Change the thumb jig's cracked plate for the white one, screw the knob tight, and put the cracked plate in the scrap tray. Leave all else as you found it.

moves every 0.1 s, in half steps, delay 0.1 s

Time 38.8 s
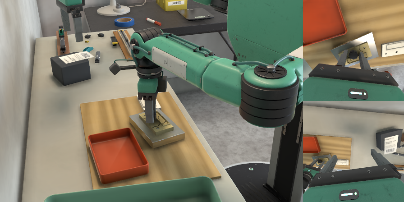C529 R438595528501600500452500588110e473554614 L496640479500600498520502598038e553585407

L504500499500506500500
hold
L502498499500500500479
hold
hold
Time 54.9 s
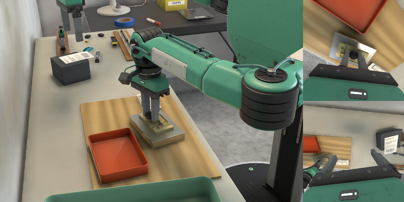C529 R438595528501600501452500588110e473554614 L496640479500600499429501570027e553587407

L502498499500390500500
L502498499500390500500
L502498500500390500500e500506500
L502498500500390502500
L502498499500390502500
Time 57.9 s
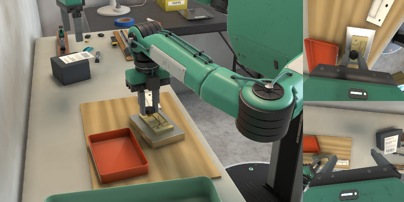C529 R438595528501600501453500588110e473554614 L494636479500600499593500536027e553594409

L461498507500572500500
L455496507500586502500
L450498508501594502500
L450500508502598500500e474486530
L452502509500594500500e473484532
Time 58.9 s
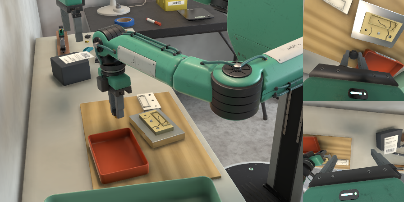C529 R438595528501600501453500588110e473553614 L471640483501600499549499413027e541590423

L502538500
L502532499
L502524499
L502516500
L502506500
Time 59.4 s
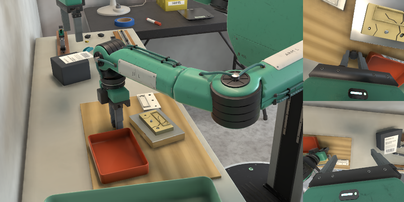C529 R438595528501600501452500588110e473553614 L471650483500600500545500411027e542596423

hold
hold
L502500499500500500515
hold
hold
hold
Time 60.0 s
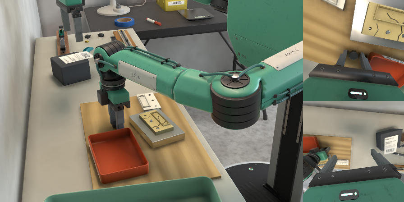C529 R438595528501600501453500588110e473553614 L471650483500600500545500411042e542596423

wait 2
L502486500
L504472501
L504456499500504500500
L509450498500508500534e497470497
L517456498500524500500
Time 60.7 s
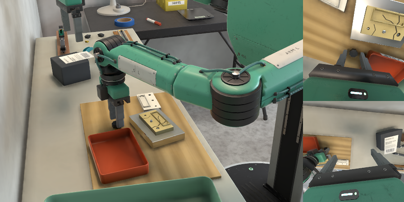C529 R438595528501600501452500588110e473553614 L471645483500600500544500410042e542594423

L528468497500542500500
L540482496500560500500
L551492494500574500500
L557498494500588498500e522496470
L560500492500594498500e524496469
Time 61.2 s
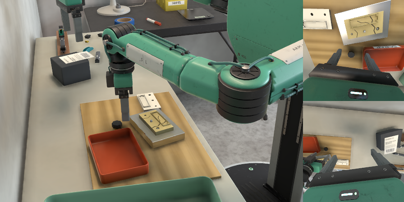C529 R438595528501600500452500588110e473554614 L479638483500600500501500400076e545590417

L562498493500594500500e527496468
L559500494500592500500
L553500495500582498500
L544500497499568498500
L532498498500548500500
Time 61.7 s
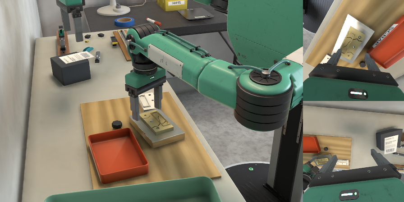C529 R438595528501600500452500588110e473554614 L494638481500600500425500434076e552589409

L519498499500530500500
L511498499
L504498499500504498500
L502498499
hold
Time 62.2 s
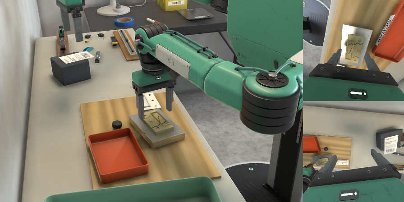C529 R438595528501600500453500588110e473554614 L499638481501600499411500455076e554589407

L502500499
L504508501500498502500
L504516501
L504522499
L502522499
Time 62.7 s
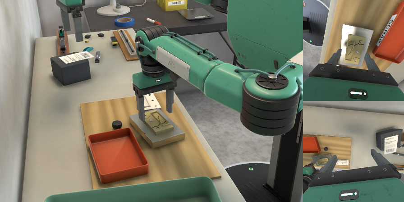C529 R438595528501600501452500588110e473554614 L499640481500600499411500455076e554590407

L502520500
L502516500
L502510500
L502504499
hold
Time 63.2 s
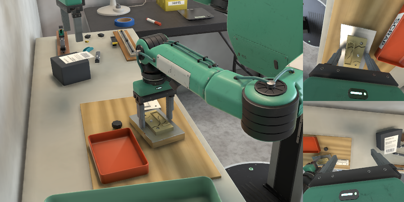C529 R438595528501600501452500588110e473554614 L499645481500600499411500454076e554593407

hold
L502498500500500500468
hold
hold
hold
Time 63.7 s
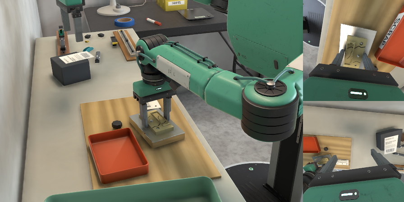C529 R438595528501600501452500588110e473554614 L499645481500600499411500454055e554593407

hold
L502494499
L502490499
L502482499
L504476501
L504474501e498484500
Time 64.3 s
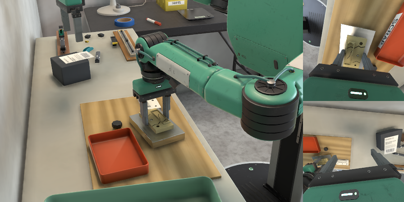C529 R438595528501600501452500588110e473554614 L499643481501600499411500454055e554592407

L502474500e498484500
L502478499e498490501
L502484499e500494498
Le500494498
hold
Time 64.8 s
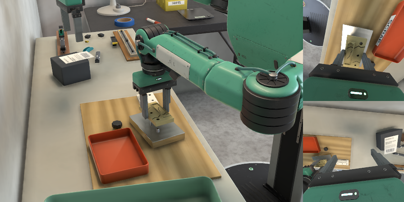C529 R438595528501600501453500588110e473554614 L499638481500600499411500454055e554589407

hold
hold
L496494491
L486492480500498500500
L476492465500496500500
L465496450500494502500
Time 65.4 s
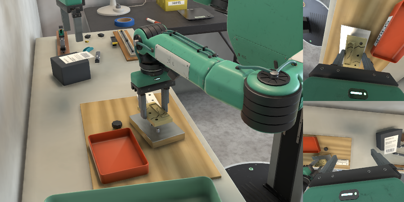C529 R438595528501600500452500588110e473554614 L497638479501600499411500454055e554588406

L455498435500492502500
L448498427500492500500
L445498424500492500500
L446498427500492502500
L451500434500492502500e497496503
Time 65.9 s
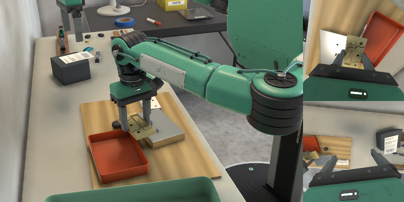C529 R438595528501600501452500588110e473554614 L484637462501600500415501448055e557588404

L459500442500494502500e495496505
L471502460500496502500e495498505
L484504475500496502500
L493500488
hold
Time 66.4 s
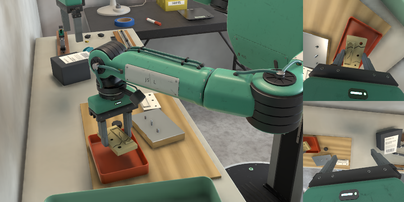C529 R438595528501600501453500588110e473554614 L474638448500600500418500443055e556587404

hold
hold
L501508502
L503518503
L503528503
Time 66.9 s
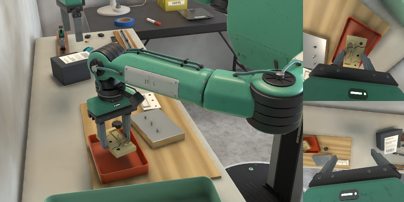C529 R438595528501600501452500588110e473554614 L474640448500600499418500443055e556587405

L502532500
L502532500
L502526500
L502518500
L502512500
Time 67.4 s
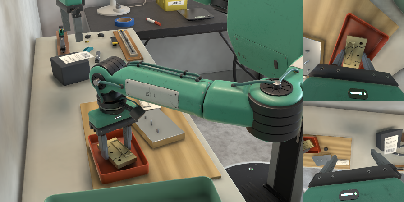C529 R438595528501600501452500588110e473554614 L474648448500600499418500443055e556592405

L502506500
L502502499500500500513
L502500499
hold
hold
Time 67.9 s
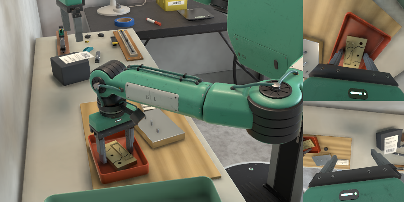C529 R438595528501600501452500588110e473554614 L474650448500600499418500443068e556593405

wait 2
L502484500
L502470500
L502454500e493476502
L504444501500498500500e494466500
L506448508500488500500e493472502
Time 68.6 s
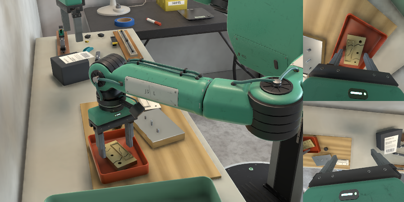C529 R438595528501600501452500588110e473553614 L474645448500600499418500443068e556590405

L508460518500478500510e492486506
L511476532500468500500
L514494541500456500500
L516500551500442500500
L518498560500432500500
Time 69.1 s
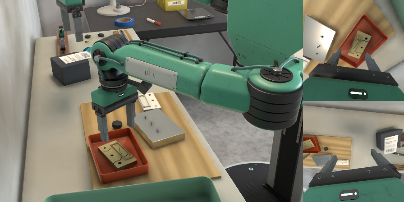C529 R438595528501600501452500588110e473554614 L475636455500600499434499425078e554586406

L522498569500422500500
L523498578500414500500e477504525
L524498583500408500500
L523498586500402500500
L525498589500398500500
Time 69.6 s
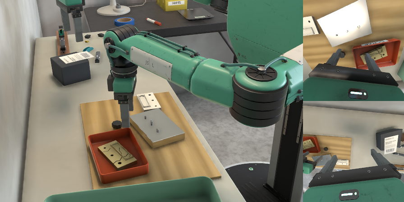C529 R438595528501600501452500588110e473554614 L481636474500600499504499400078e549588412

L527498589500398500500
L527500587500400500500e471510542
L526500585500402502500e470508546
L523502580500408502500e472510546
L522506576502414500500
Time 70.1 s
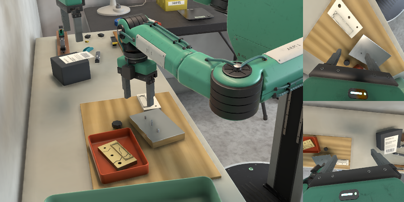C529 R438595528501600501452500588110e473554614 L487636499500600499583499444078e541591424

L520512567502422500500
L518518558500432502500
L514518549500444502500
L513518538500456500500
L510514525500470500500
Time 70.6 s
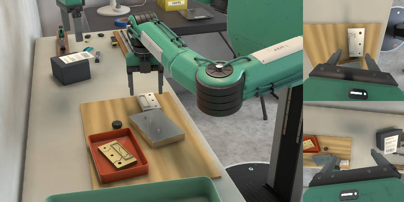C529 R438595528501600501452500588110e473554614 L492640516500600499600500509078e535596435

L507508514500482500500
L505502505500492500500
hold
hold
L502508500
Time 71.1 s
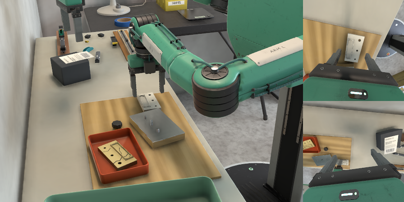C529 R438595528501600501452500588110e473554614 L493643520501600499597500525078e534598438

L500518500
L500526500
L502528499
L502524499
L502518499e503506497
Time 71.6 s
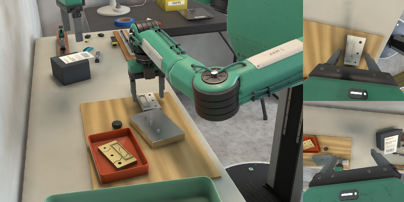C529 R438595528501600501452500588110e473554614 L493648520501600499597500525078e535601439

L502510500e500498498
L502504500e500500500
hold
L502500499
L502498499502500500465
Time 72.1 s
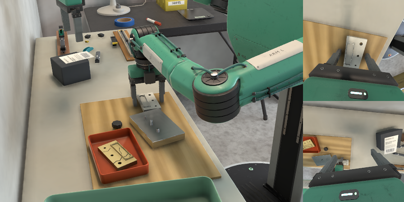C529 R438595528501600500452500588110e473554614 L493651520501600499597500525078e535602439

hold
hold
hold
hold
hold
L502484500
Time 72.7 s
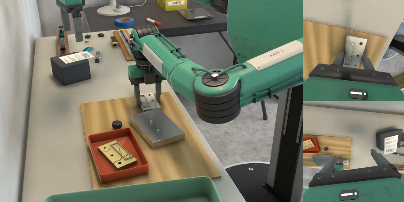C529 R438595528501600500452500588110e473554614 L493651520500600500597500525055e535602438

L502468499
L502452499
L503442497500504500500
L506446493498514500500
L505460489500524500500
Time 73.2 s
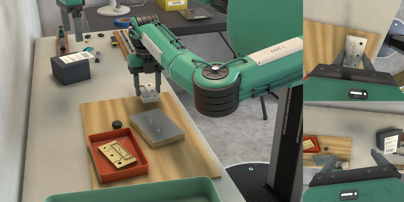C529 R438595528501600501452500588110e473554614 L493641520500600500597500522055e534598438

L504478483500536500500
L506492477500548500500
L508498469500562500500e510490476
L507498465500574500500e514488469
L508498461500582500500e517490465
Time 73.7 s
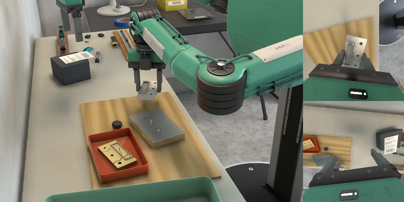C529 R438595528501600500452500588110e473554614 L494637514500600499597500478055e536594433

L509498457500590498500e520494464
L512498453500596498500e522494460
L510498453500602498500e522490462
L510498451500604500500
L510496451500604500500
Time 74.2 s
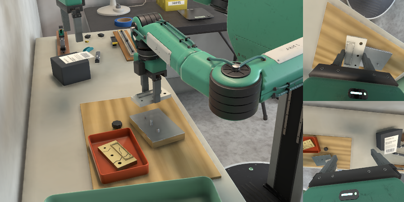C529 R438595528501600501452500588110e473554614 L496637502501600499543499410055e541591423

L510498451500604498500
L510498453500602498500
L509498457500594500500e525488467
L508498459500588500500
L507498463500578500500
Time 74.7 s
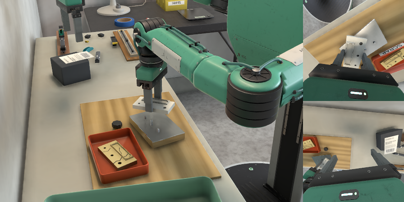C529 R438595528501600501452500588110e473554614 L498637489500600499453499412055e548589413

L508498469500568500500
L507500473500558500500
L505502479500546500500
L506504485500532500500
L504504491500520500500
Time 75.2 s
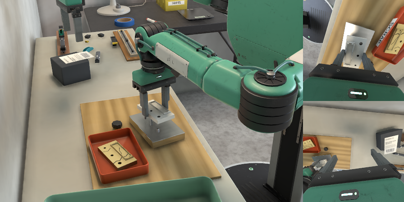C529 R438595528501600500452500588110e473554614 L499638482500600499414500449055e553588408

hold
L502498499500502500500
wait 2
L502500500
L500502500
L500504498
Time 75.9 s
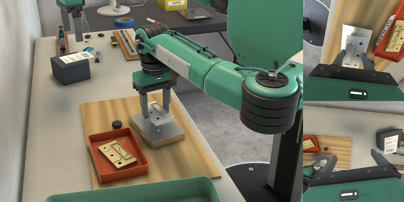C529 R438595528501600501452500588110e473554614 L499638481500600499411500455055e554589407

L502506499
L502510499
L502512499
L502514500
L502514500
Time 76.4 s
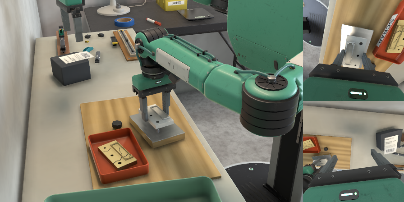C529 R438595528501600501452500588110e473554614 L499641481500600499411500455055e554590407

L502516500
L502518499
L502518499
L502516499
hold
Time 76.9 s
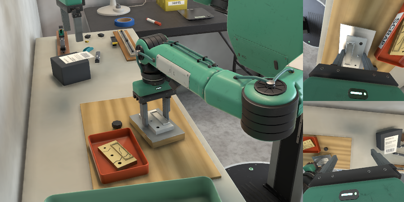C529 R438595528501600500452500588110e473554614 L499646481500600499411500455055e554593407

hold
hold
L502504499
L502500499500500498513e498492501
Le498492501
hold
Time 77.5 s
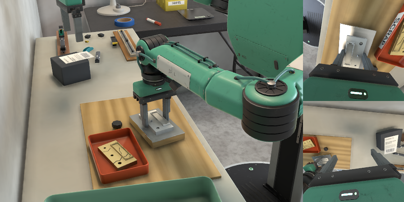C529 R438595528501600501452500588110e473554614 L499646481500600499411500455063e554592407

hold
hold
hold
hold
L502484500
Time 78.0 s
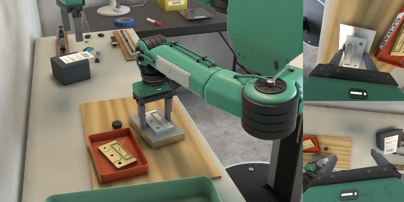C529 R438595528501600500452500588110e473554614 L499646481501600499411500455068e554592407

L502470500
L500464500500494500500
L494466500500486500480
L481476501500466502500
L468490502500444502500
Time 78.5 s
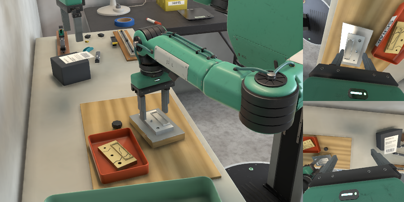C529 R438595528501600501452500588110e473554614 L497639481500600499415500448049e553589407

L454498503500424500500
L445500505500408500500
L441500506500400500500e470504536
L439498505500396502500e470500538
L443498504500402502500e472502536
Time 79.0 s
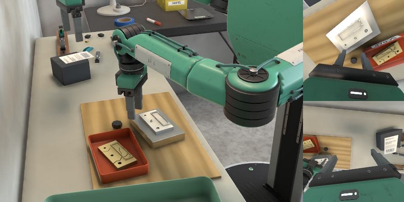C529 R438595528501600501452500588110e473554614 L483638482501600499479500402048e547589414

L449498506500412502500e475502535
L460498504500430502500
L473500501500450502500
L486510498500472502500
L496516501500490502500
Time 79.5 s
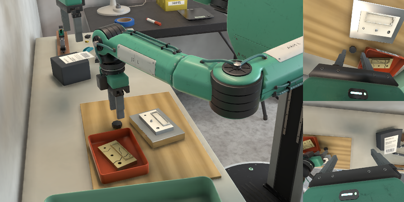C529 R438595528501600500453500588110e473554614 L471639483501600499544499410048e541590423

L502510500500498500500
L502502499
hold
hold
L502508500
L501518502500498500500
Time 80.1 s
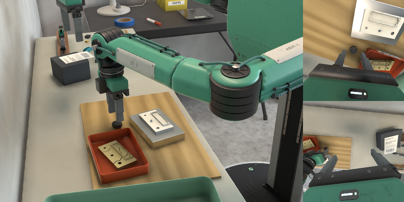C529 R438595528501600501452500588110e473554614 L471641483501600499546499411048e541591423

L502526500
L502528499
L502524499
L504518501
L504512501
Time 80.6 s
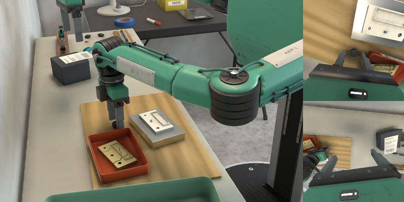C529 R438595528501600501453500588110e473554614 L471648484501600499547499412048e541595424

L502506499
hold
hold
L502498500500500502469
hold
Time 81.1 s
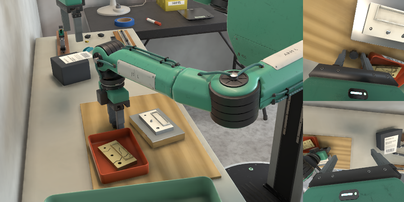C529 R438595528501600501452500588110e473554614 L471650484501600499547499412048e541596424

hold
hold
hold
hold
L502486499
L504472499
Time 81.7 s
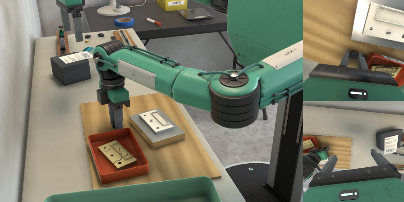C529 R438595528501600501452500588110e473554614 L471650484500600499547499412027e541596424

L504456499500498500500e496474499
L506446500500494500500
L513446499500482500500
L522458495500466500500
L534476494502448500500
